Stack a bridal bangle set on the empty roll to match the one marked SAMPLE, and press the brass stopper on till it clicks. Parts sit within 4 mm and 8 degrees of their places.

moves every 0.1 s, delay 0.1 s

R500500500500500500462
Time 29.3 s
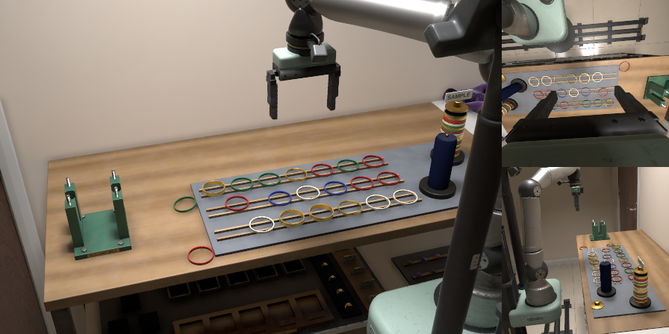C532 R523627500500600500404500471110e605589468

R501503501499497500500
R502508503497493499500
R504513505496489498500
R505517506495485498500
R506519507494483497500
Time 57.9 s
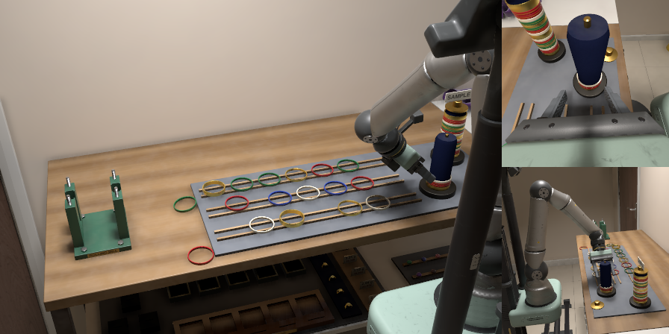C532 R601695550565571527538500408072e604591481

R461502528500495500500
R461503530500494500500
R461503531500494500500
R461503531500494500500
R463502530500494500500
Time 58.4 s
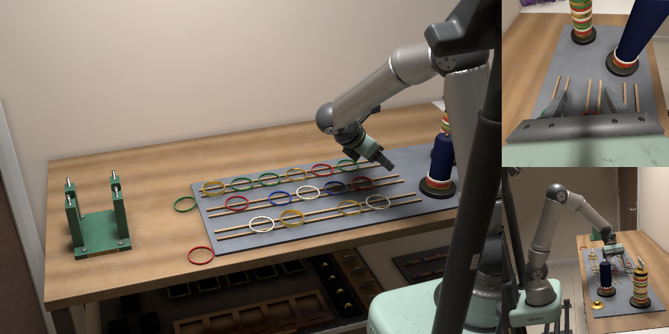C532 R579696565562571533547500412072e594596496

R465502529501494500500
R471502523501495500500
R480501516500497500500
R491500508e498505508
hold
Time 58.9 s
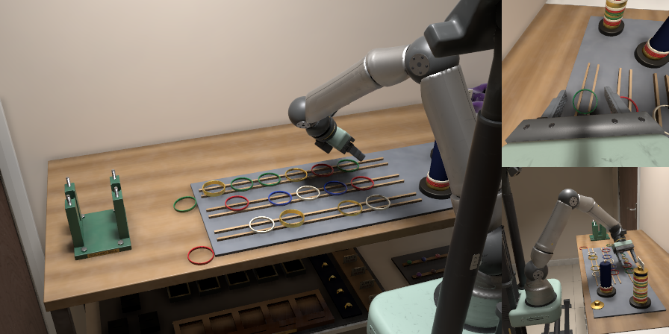C532 R564696578560571538554499416072e585603506

hold
hold
R500513500
R500524500
R500524501
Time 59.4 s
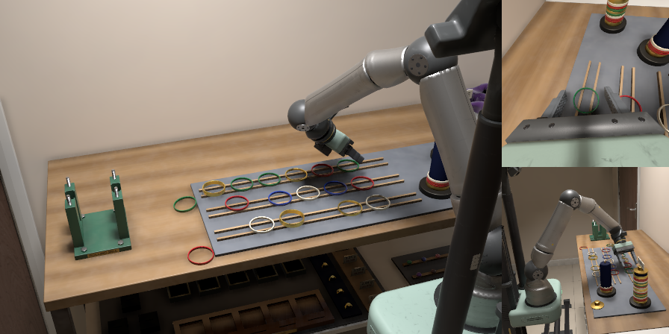C532 R564700578560571538554500416072e585604508

R500516500
R500509500
hold
hold
R500500500500500500482
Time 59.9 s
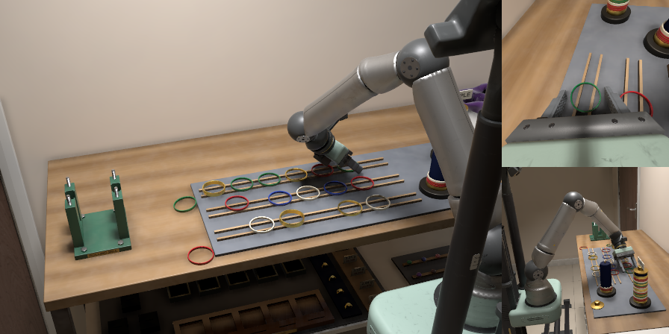C532 R564706578560571538554500416072e582607511

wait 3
R500501500500500500496
hold
hold
R501489499
R504476498
R512465494500501501500
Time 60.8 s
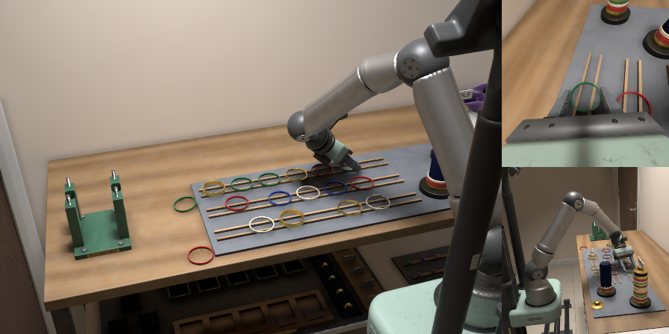C532 R564705578560571538554500416057e583606510

R521461490500503500500
R528461486500504500500
R532465484500505500500
R535467483500505499500
R536466482500505499500
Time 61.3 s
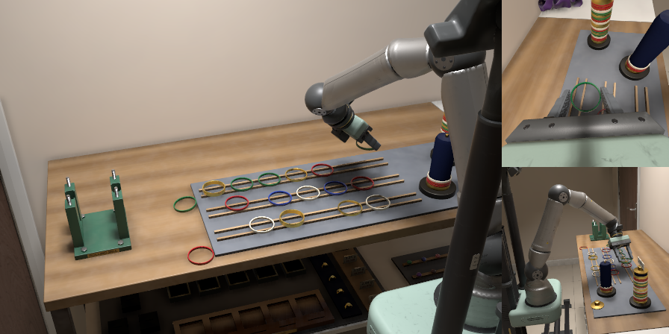C532 R576685572561571535550501413057e595596496

R536466482500505500500
R536468482500505500500
R538474481499505499500
R541481480499505499500
R543490479500504500500
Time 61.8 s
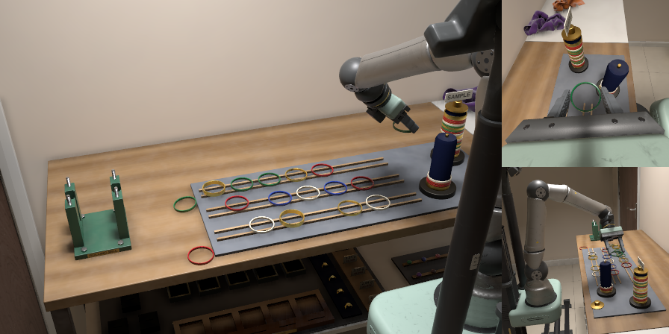C532 R596667562564571529542500409057e607590477

R542498479500503500500
R534502483500502500500
R523504489500502500500
R512503494
hold
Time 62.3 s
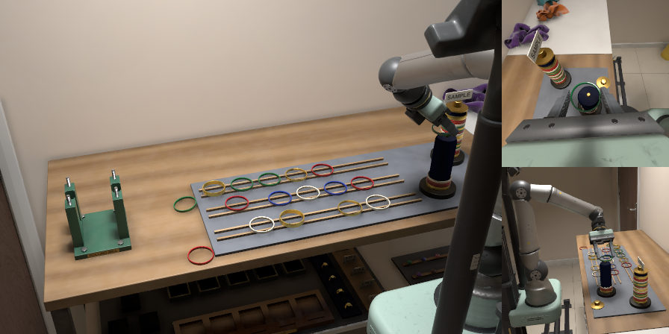C532 R616666552565571526537500407057e614589462

hold
hold
R500508501
R500516501
R500521500
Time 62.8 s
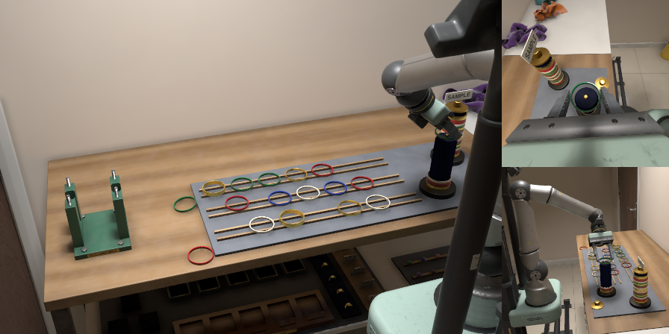C532 R617668552566571526536500407057e614589462

R500525500
R500534500
R500542500
R500543500
R500539500
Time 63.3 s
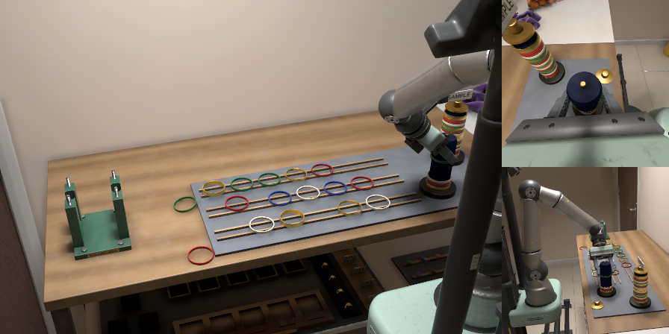C532 R617687552566571525536500407057e611589471

R500527500
R499516500500500500515
R500507499
R500502500
R500500500
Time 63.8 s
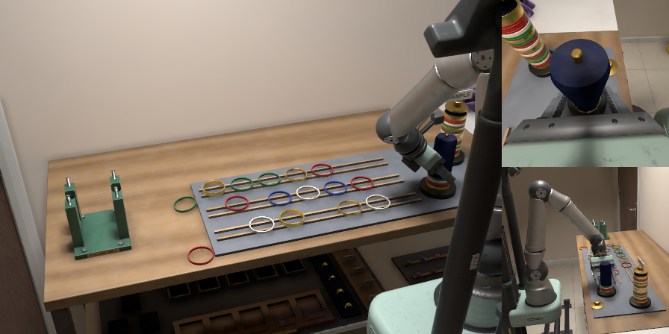C532 R617698551566571526536500407072e607590481

hold
hold
hold
R490497496
R479495492
R468494488500499500500
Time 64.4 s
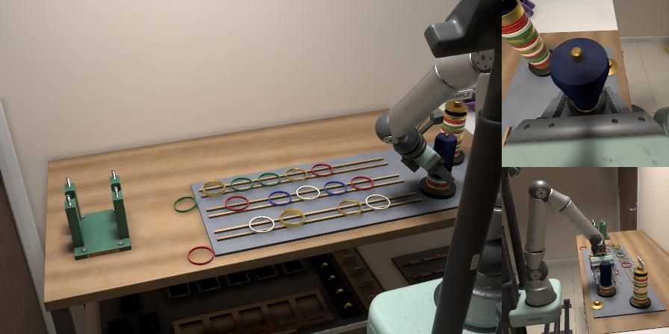C532 R616697551566571525536500407072e607590481

R461494485500498500500
R456496483500495500500
R455499483500493500500
R455501484500491500500
R454502484499491500500
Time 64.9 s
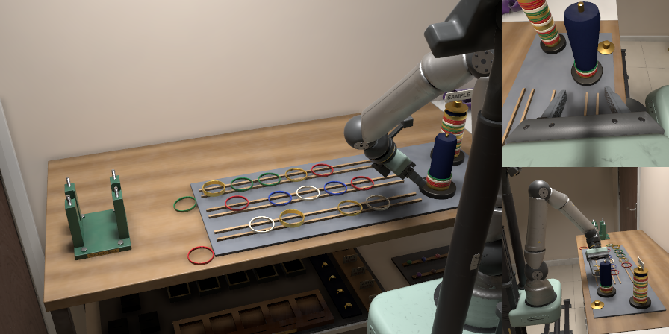C532 R594695543564570531543500410072e603591479

R454503484499491500500
R455503484500490500500
R456503484500490501500
R458503485500491501500
R466502489500493500500
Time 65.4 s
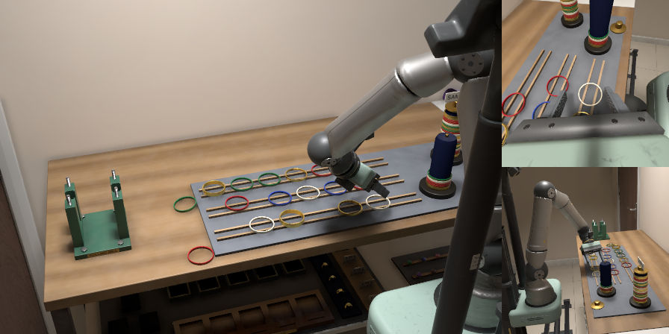C532 R569696534557571542559500419072e595592482

R477501492500495500500
R489501496
hold
hold
R500500500
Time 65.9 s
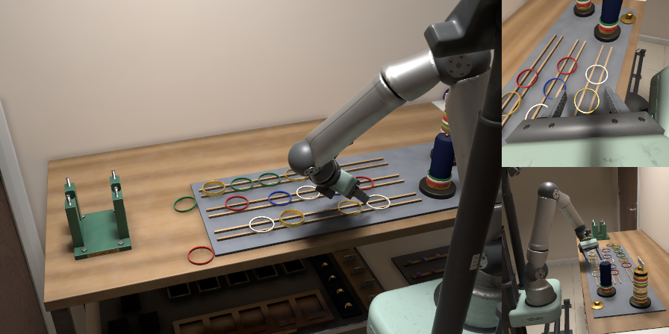C532 R558697530554571546565500424072e590594484

R500502500
R500513500
R501523501
R500522501
R500516500
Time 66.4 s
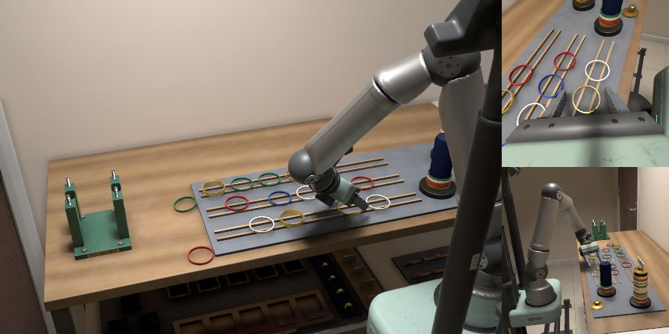C532 R558703530554571546565500424072e587595487

R500509499
R500503500
hold
R500500500500500500482
hold
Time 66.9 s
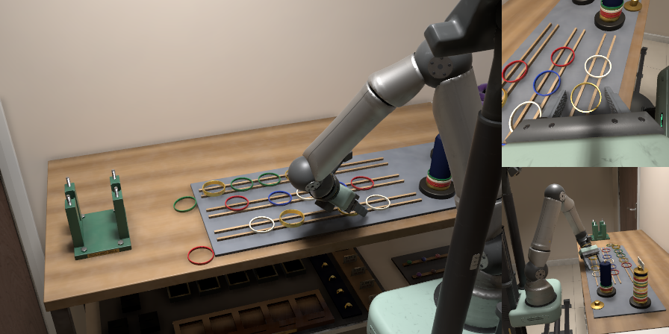C532 R558707530554571546565500424072e585597490

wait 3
R500500500500500500494
hold
hold
R501488500
R504474502
R514464505500503500500
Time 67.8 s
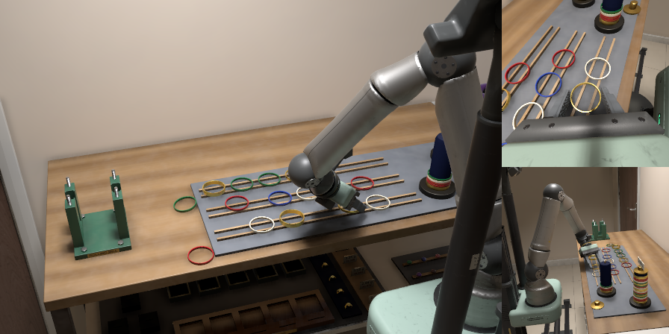C532 R558703530554571546565500424059e586596489

R525461509500505500500
R533462511500506500500
R537466513500507500500
R539467515500508499500
R540467514500508499500
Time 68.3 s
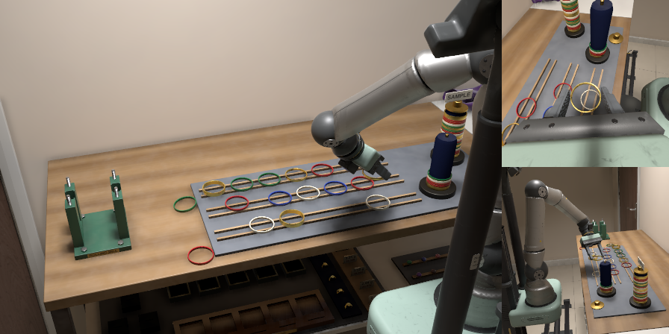C532 R574683536558571540557500418059e602590474

R539468514500508499500
R540469514500508499500
R542473516501507500500
R545480516501507500500
R547490517500507499500
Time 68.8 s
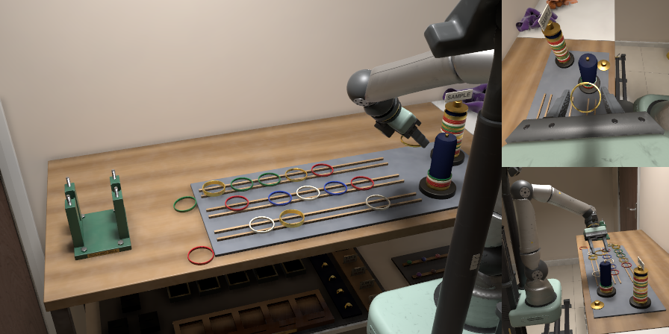C532 R597666544563571531544500410059e613589462

R545498517500505499500
R537502513501504500500
R526504509501503500500
R513503505
hold
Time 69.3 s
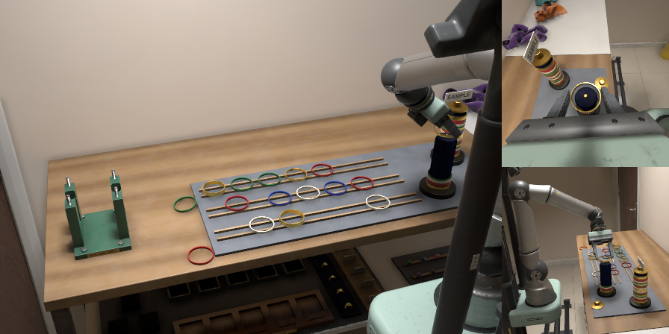C532 R617666551566571526536500407059e615589461

hold
hold
R500508501
R500516501
R500520501
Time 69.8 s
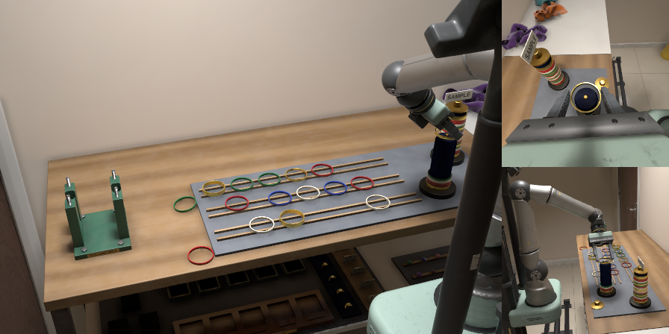C532 R618668551566571526536500407059e614589462

R500524500
R500532500
R500539500
R500541500
R499538500
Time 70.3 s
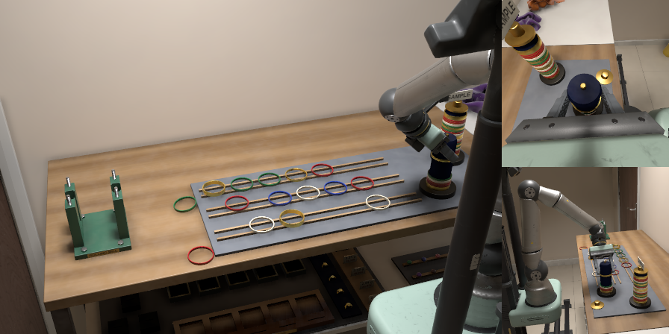C532 R618686552566571526536500407059e611589470

R499526500
R500515500500500500513
R500507500
hold
hold
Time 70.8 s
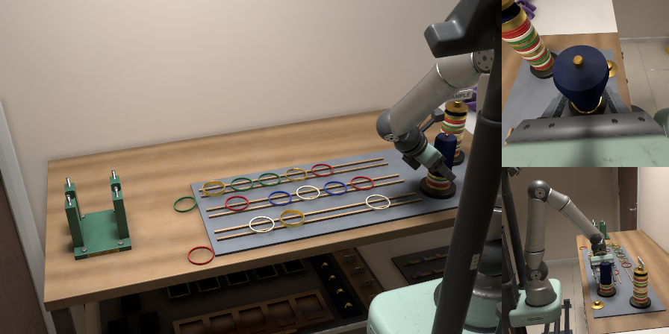C532 R617696552566570526536500407072e607590480

hold
hold
R488498495
R474497491
R461496490500499500500
R452496492499497500500
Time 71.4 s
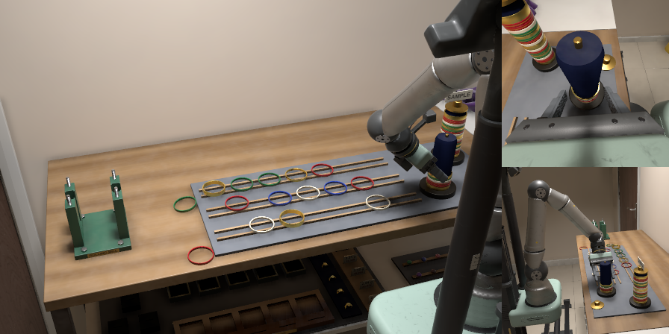C532 R610695549566570526536500407072e606590480

R447498498499496500500
R446501505500495500500
R446502509500494500500
R446501510500494501500
R446502510500494501500
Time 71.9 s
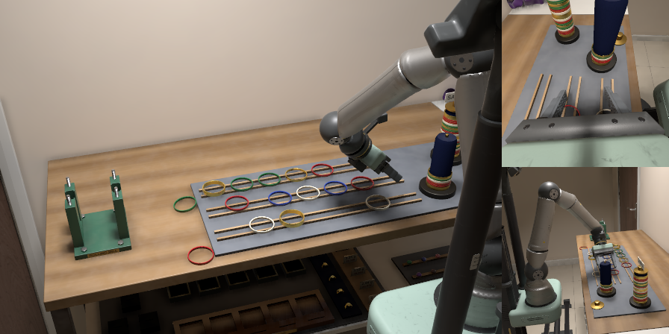C532 R580695550563571532545500411072e597593488

R447502510500493500500
R446502509500493500500
R446501509500494500500
R446502510500493500500
R447502510501493500500
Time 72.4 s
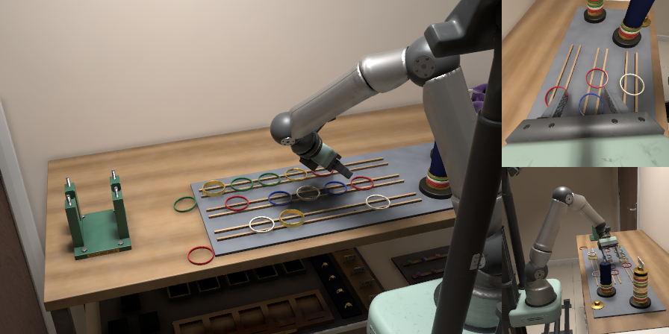C532 R550695556559571539555499417072e583601498

R447502510501494501500
R446502510500494501500
R447502509500493500500
R449502509500493500500
R459501507500495500500
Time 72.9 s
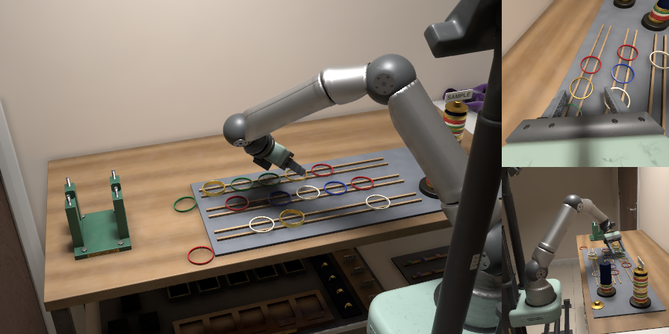C532 R520696561554571546565500424072e566613506

R472501505501496500500
R486500503
hold
R500500501
hold
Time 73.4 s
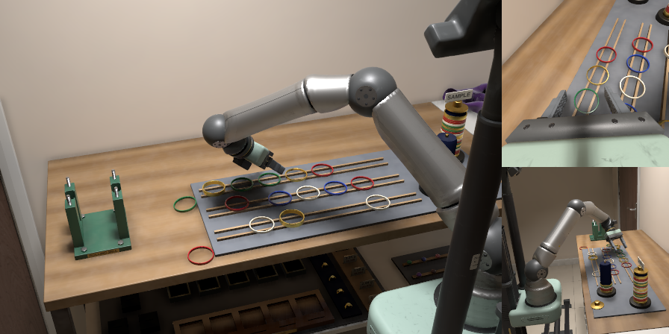C532 R509697563552570549568500427072e558620507

R500502500
R500512500e499505506
R500522500
R500523501
R500517500
R500509500
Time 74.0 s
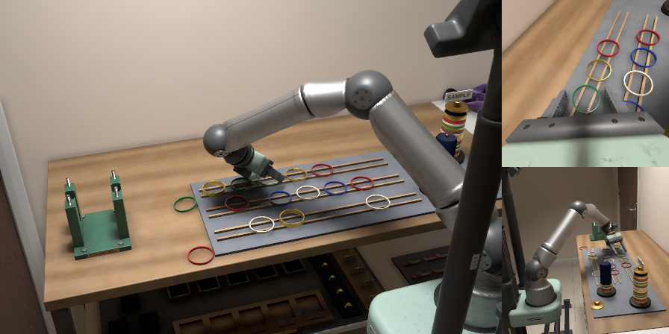C532 R509704563552570549568500427072e556623510

hold
hold
R500500500499500500482
hold
R500500500500500500500
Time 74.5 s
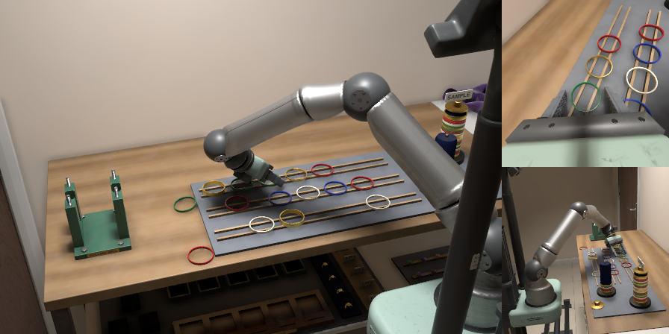C532 R509706563552571548568500427064e556624510

hold
hold
R500500500500500500494
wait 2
R502487500
R507474500500501500500
R521468498500503500500
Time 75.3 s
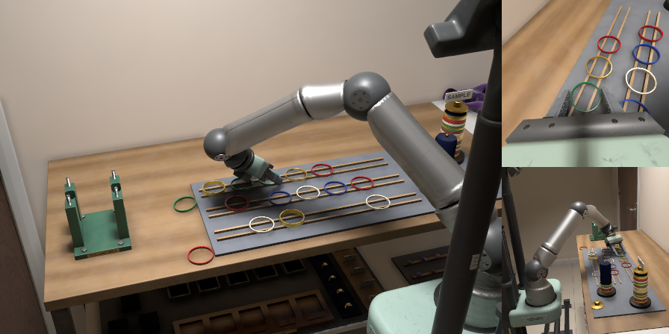C532 R509704563552571548568500427059e557623510

R535469496500504500500
R545473495500505500500
R549478495500506500500
R551480495500506500500
R552480494500506500500
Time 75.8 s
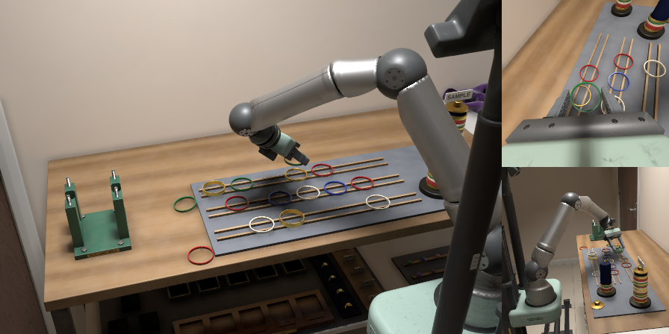C532 R529689561555571545563500422059e572608504

R551480494499506499500
R550480495499506499500
R550480494500506500500
R551480494500506500500
R551481494500506500500
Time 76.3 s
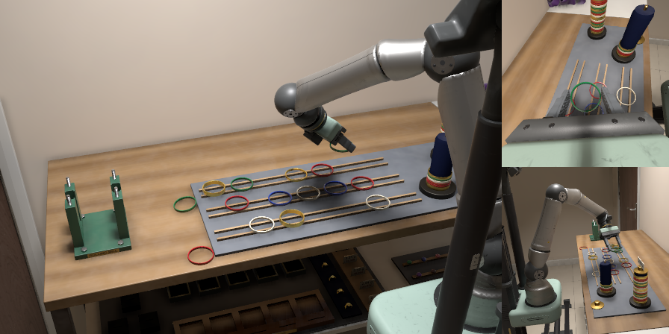C532 R557678558559571538554500416059e591596491

R550481495500506500500
R550480495500506499500
R551481495500506499500
R552484494500506500500
R553489494500505500500
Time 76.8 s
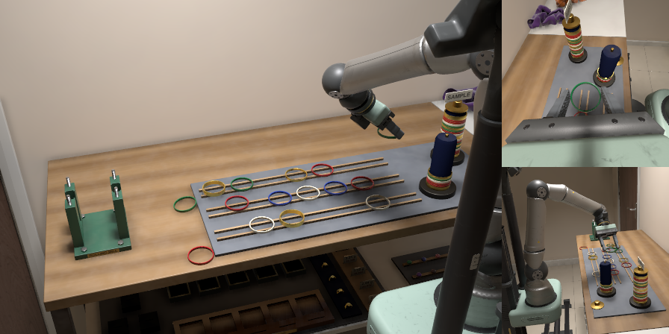C532 R586667555563571531544500410059e606590475

R553496495500504499500
R550501495500504499500
R540504495500503500500
R529504496500502500500
R514502499
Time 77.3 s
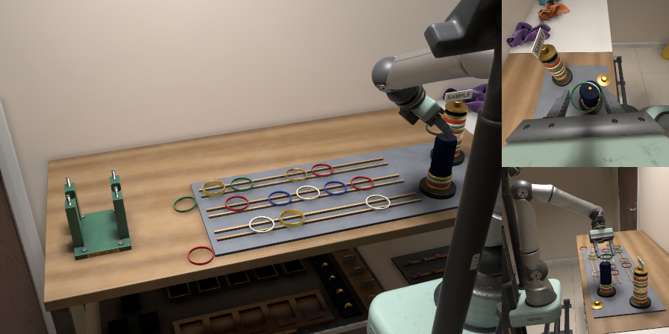C532 R613665552565571526537500407059e614589462

R504500500
hold
hold
R500508501
R500516501
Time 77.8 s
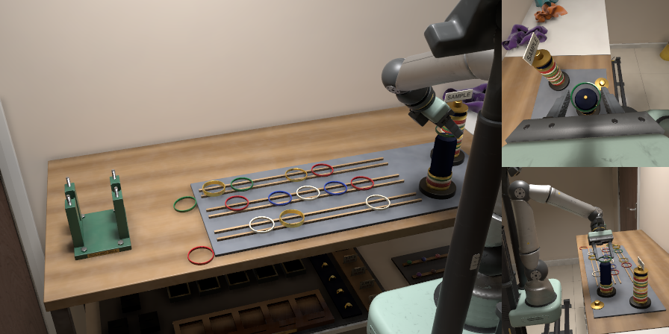C532 R617666551566571526536500407059e615589461

R500520501
R500522500
R500530500
R499538500
R499539500
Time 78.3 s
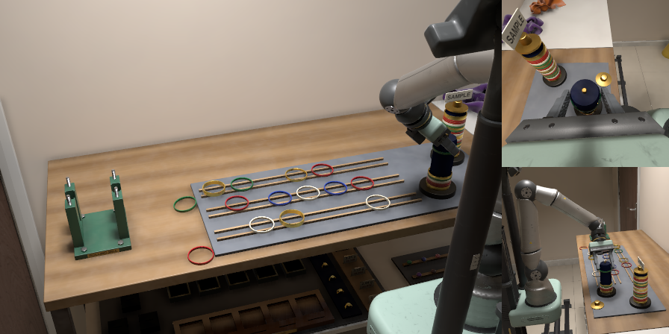C532 R617680552566571526536500407059e612589467

R500535500
R500525500
R500515500500500500513
R500507499
hold
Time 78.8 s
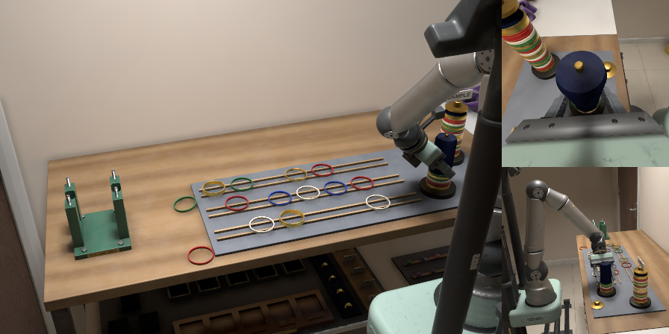C532 R617695551566570526536500407072e608590478

hold
hold
hold
R488498496
R473497491
R460498491500498500500
